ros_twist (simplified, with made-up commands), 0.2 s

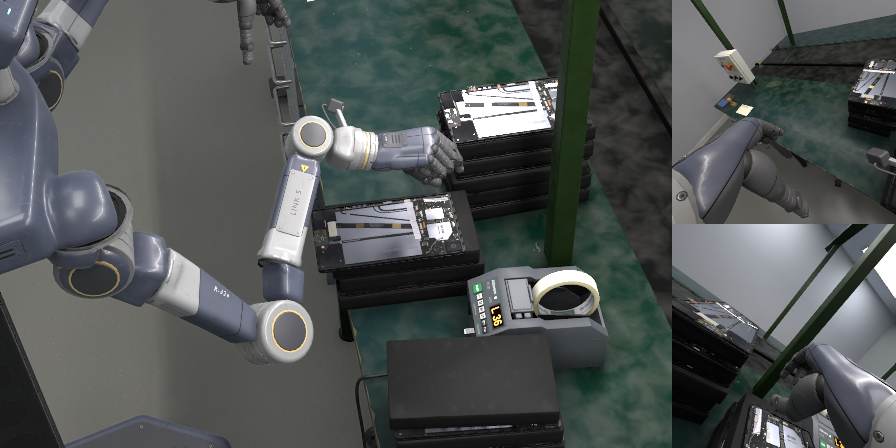R 653 -132 175, 54 -21 -81, 76 -30 58, 15, tips 15 26 125, 15 69 126, 6 43 74, -10 40 66, -21 39 60. L 469 141 335, 11 -20 -97, -78 -63 4, 96, tips 15 12 123, 21 -106 124, 4 -106 125, -13 -107 122, -28 -104 102. Camera 18 -1316 1386, 25 67 -70, 91 -41 -7

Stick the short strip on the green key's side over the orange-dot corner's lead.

right_twist: {linear: {x: 0.007, y: 0.002, z: -0.048}, angular: {x: 0.05, y: 0.14, z: 0.00}}
right_gripper: {position: 0.015}
right_thumb: {thumb_x: 0.000, thumb_y: 0.000, thumb_z: 0.000}
right_index: {index_x: 0.000, index_y: 0.000, index_z: 0.000}
right_middle: {middle_x: 0.000, middle_y: 0.000, middle_z: 0.000}
right_ring: {ring_x: 0.000, ring_y: 0.000, ring_z: 0.000}
right_little: {little_x: 0.000, little_y: 0.000, little_z: 0.000}
left_twist: {linear: {x: 0.000, y: 0.000, z: 0.000}, angular: {x: 0.00, y: 0.00, z: 0.00}}
left_gripper: {position: 0.096}
left_thumb: {thumb_x: 0.000, thumb_y: 0.000, thumb_z: 0.000}
left_index: {index_x: 0.000, index_y: 0.000, index_z: 0.000}
left_middle: {middle_x: 0.000, middle_y: 0.000, middle_z: 0.000}
left_ring: {ring_x: 0.000, ring_y: 0.000, ring_z: 0.000}
left_little: {little_x: 0.000, little_y: 0.000, little_z: 0.000}
